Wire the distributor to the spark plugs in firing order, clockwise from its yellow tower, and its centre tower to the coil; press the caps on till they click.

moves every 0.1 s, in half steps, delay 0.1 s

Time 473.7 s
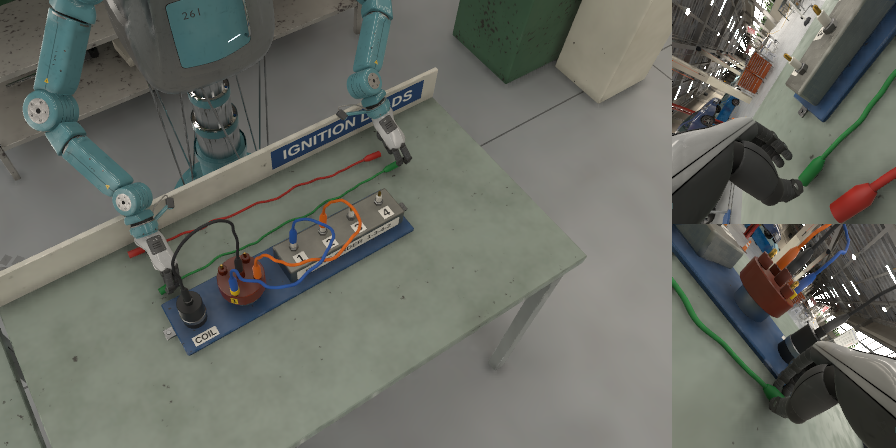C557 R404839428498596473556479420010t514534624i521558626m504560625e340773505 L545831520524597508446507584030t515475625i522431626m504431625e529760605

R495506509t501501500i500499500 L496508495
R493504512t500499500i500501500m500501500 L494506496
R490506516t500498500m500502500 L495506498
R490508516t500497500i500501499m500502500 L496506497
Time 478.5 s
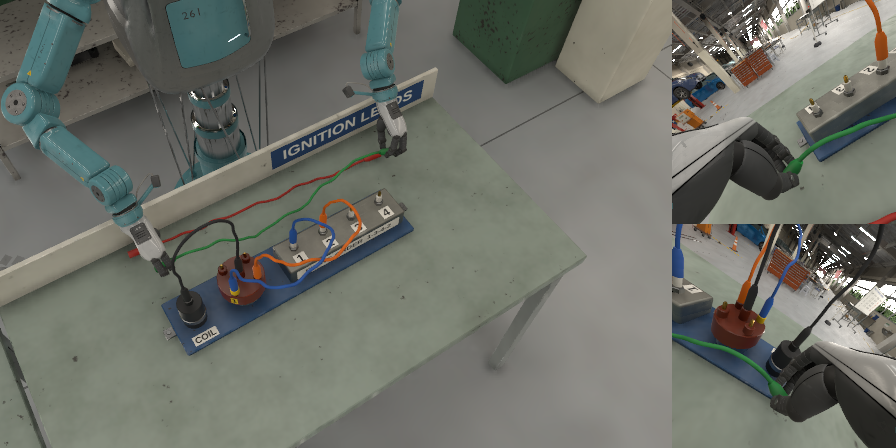C557 R406817431514599505545498411011t514537624i521563625m504562625e334762498 L537817514490599490439502579010t514466624i522441626m504440625e534754610

R512448501513512467500 L477448480478488528500
R514448502513512467500 L476448478475488527500e503494512
R514448502513512467500 L475448476474488525500e503496512
R514448502512514465500 L475448476474486525500
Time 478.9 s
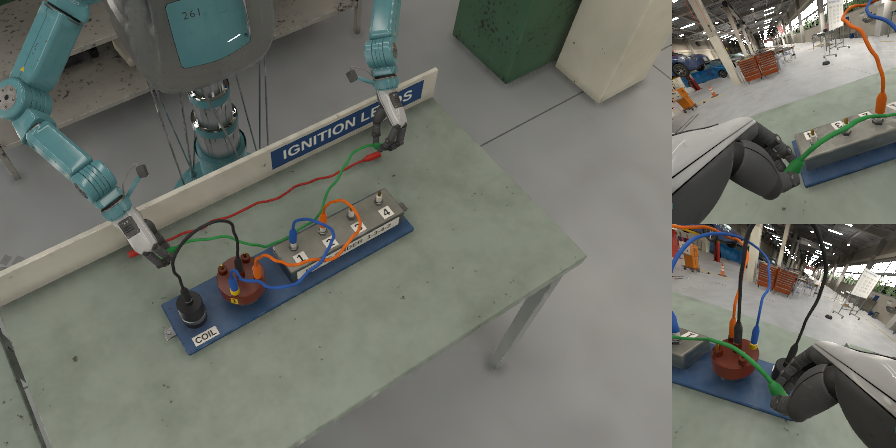C557 R410804431540590514536499407011t514537624i521563625m504562625e330760498 L532804508470590470431501573010t516466624i525442626m504441625e534753614

R514450502512514465500 L473450475474486525500
R517454503511512466500t502521492i500487495 L472454474474488524500
R522460505509512467500 L467460472474488524500t505472488
R528468509506512466500 L463468469473486522500
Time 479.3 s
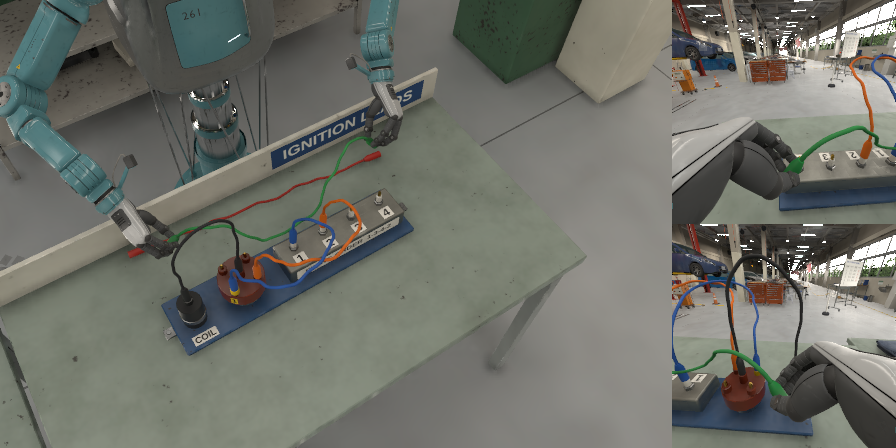C557 R414793432563576516526499404011t514537624i521563625m504562625e327760500 L526793502458576451425501566010t516466624i525442626m504441625e534755615

R531474510505514464500 L460474468470486521500
R532480511503514465500 L457480465469488519500
R536484514502512466500 L456484463468488517500
R536486514501512464500 L455488462470486516500
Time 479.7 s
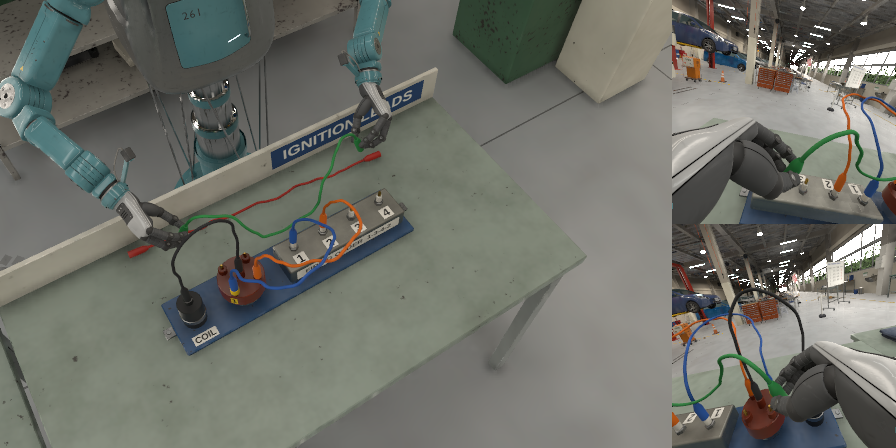C557 R421786434581558512516498401011t513536624i522563624m504562625e328765504 L517786495453557433419502558010t516466624i525442626m504441625e527764614

R535490512502512466500 L459492464470486516500
R529504510501510471500 L463506469474488515500
R526520508500508478500 L472526474479490512500
R522540500501506484500e519514507 L485546474486494509500
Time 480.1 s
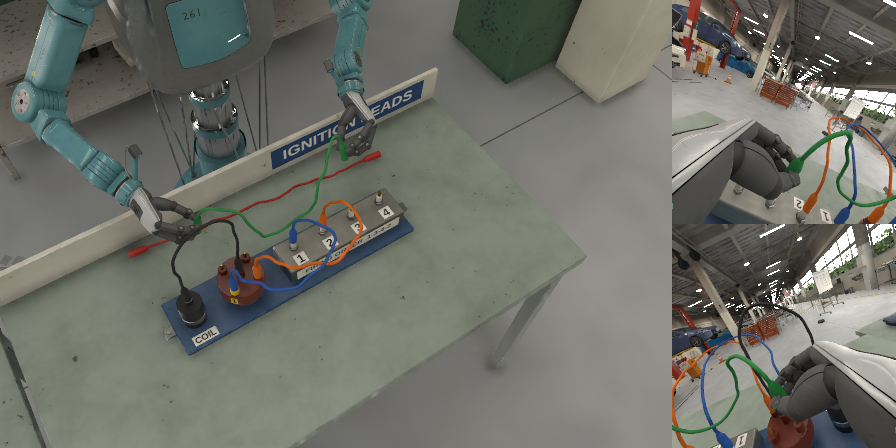C557 R429784436593537506508496400011t513536624i522563624m504562625e333773510 L509784487455536418413503550010t516466624i525442626m504441625e513779610

R520550491500504491500 L500556471494496505500
R519550475e520490473 L517556461496498502500
R520546464e539500475 L530548450
R522538458e556516487 L534540446
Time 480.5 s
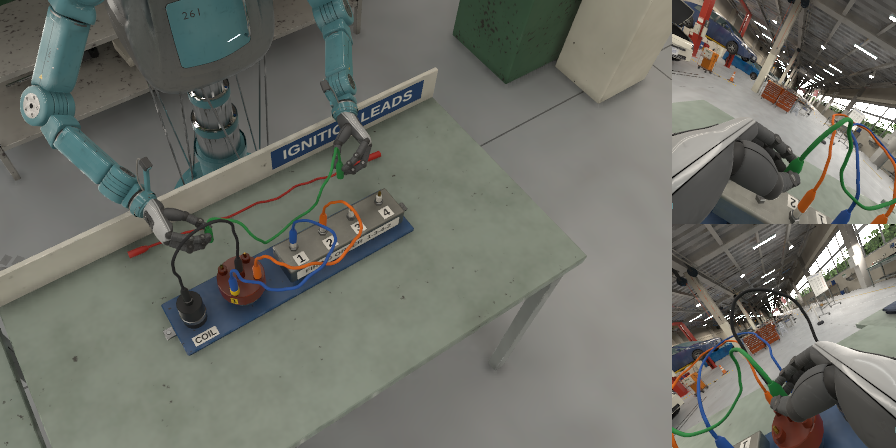C557 R433793434596529503504496400011t513536624i522563624m504562625e337774509 L508794480456528415412502547010t516466624i525442626m504441625e503785604

R522534467t503522491m500489495e564524499 L532534451
R517532479500500500500e555522505 L522532467
R508530489t502521492i499488496 L512530483
R503524496 L504524494
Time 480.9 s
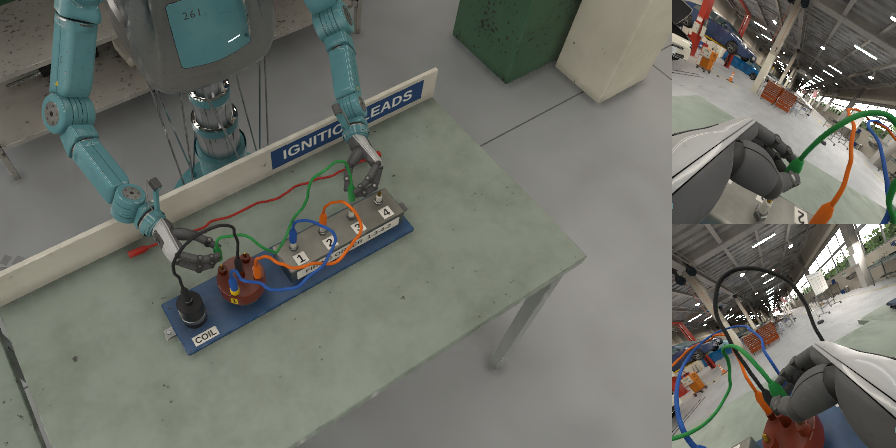C557 R437800427596529503504496400011t513536624i522563624m504562625e349778508 L515802470456528415412503547010t516466624i525442626m504441625e503782593

R502516499 L501514497
R500508500 L500508500
Li494523489m500507497
hold
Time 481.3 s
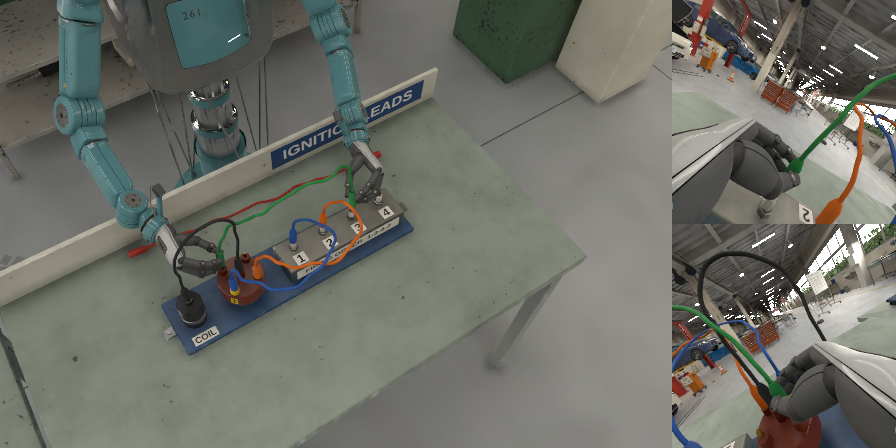C557 R438804426596529503504496400011t513536624i521563624m504562625e353780509 L515806469456528415412503547010t516466624i525442626m504441625e501782591

hold
hold
hold
R497500499
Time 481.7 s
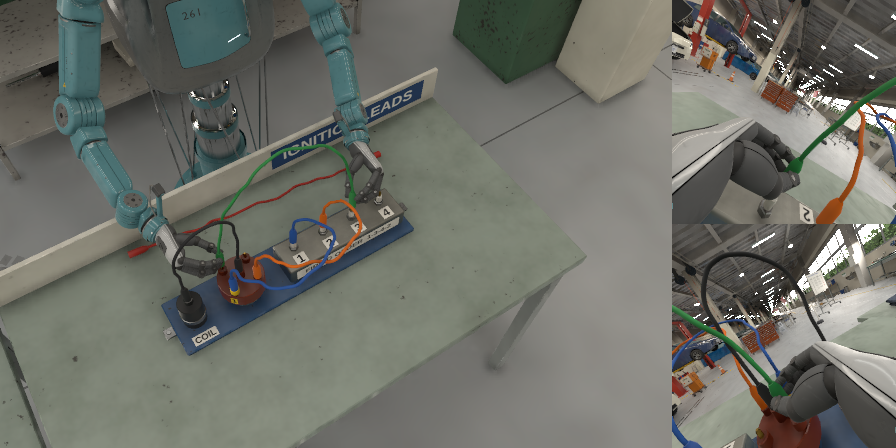C557 R438804426596529503504496400011t512536624i521563624m504562625e353780509 L515806469456528415411503546010t516466624i524442626m504441625e501782591

hold
hold
hold
hold
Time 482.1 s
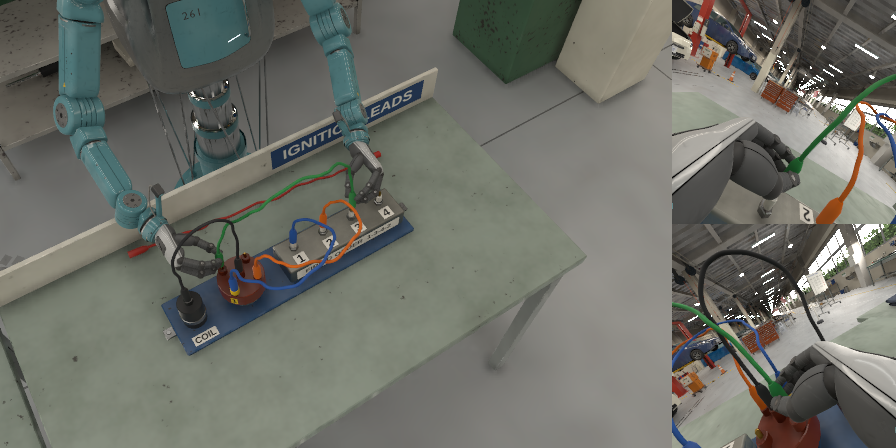C557 R437804426596529503504496400011t512536624i521563624m504562625e353780509 L515806469456528415411503546010t516466624i524442626m504441625e501782591

hold
hold
hold
hold
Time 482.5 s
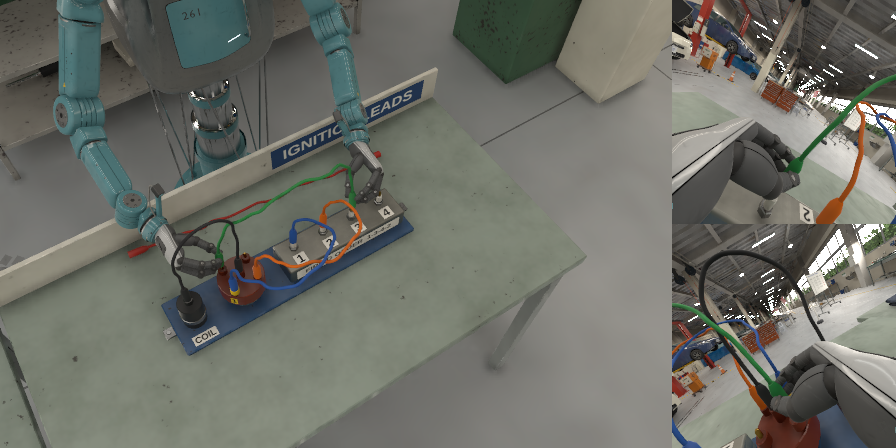C557 R437804426596529503504496400011t512536624i521563624m504562625e353780509 L515806469456528415411503546010t516466624i524442626m504441625e501782591

R500500500502500499500 L500500500503500501500
L500500500505500502500
R502500499504500498500 L500502500508500503500
R501502497505500497500 L498504501508500503500
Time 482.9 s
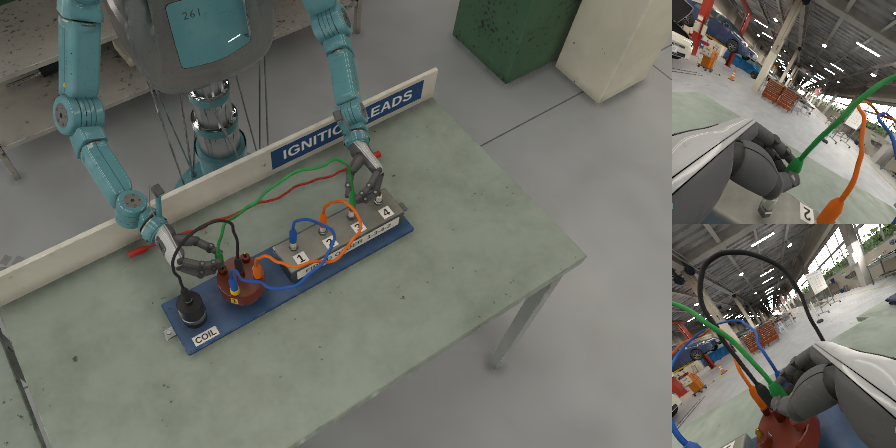C557 R437804426596529503504496400011t512536624i521563624m504562625e352780509 L515806469456530415411501546010t516466624i524442626m504441625e502781591

R501506497505500496500 L500508500508500503500
R500508500503500496500 L501510502508500503500
R501510502 L501512502
R501510502 L498512501
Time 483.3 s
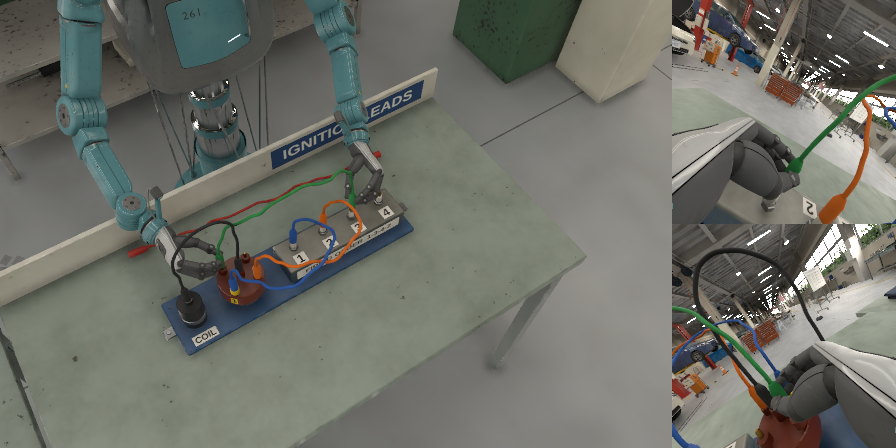C557 R438805426596527504504499400011t512536624i521563624m504562625e354781509 L515807470455534417411497546010t516466624i524442626m504441625e505780591

R500508500 L500510500
R500506500 L500506500
R500504500
hold
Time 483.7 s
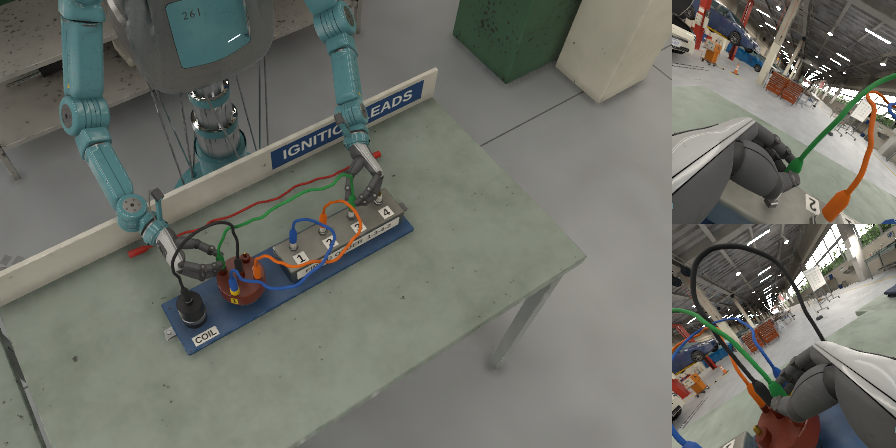C557 R438806426596526504504499400011t512536624i521563624m504562625e355781510 L515809470455534417411496546010t516466624i524442626m504441625e504780591

Rt503524490i499486495m501487494
Rt504527488i499484494
Rt505535482i499478491m501484492 Lt506468485i496528486m501509496
R500504500t506538479i499476489m501482491 L500504500t508459477i496534481m501513494
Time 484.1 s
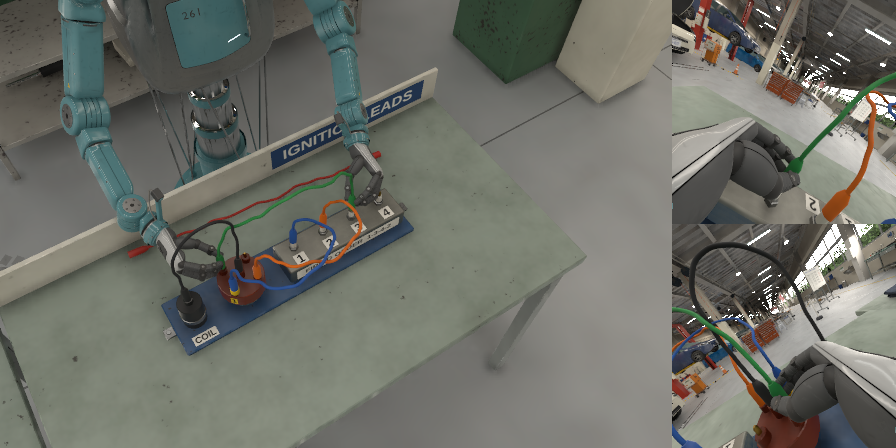C557 R438806426596526504504499400011t513536624i521562624m504562625e356781510 L515809470455534417411496546010t516466624i523442626m504441625e504780591

R500506500t506539478i499475488m500481490 L500506500t508458475i496534480
R500510500 L498510501t508457475i498536480m501514494
R501514502i499475488 L496514502
R500520504503500501500 L495520503m500513494
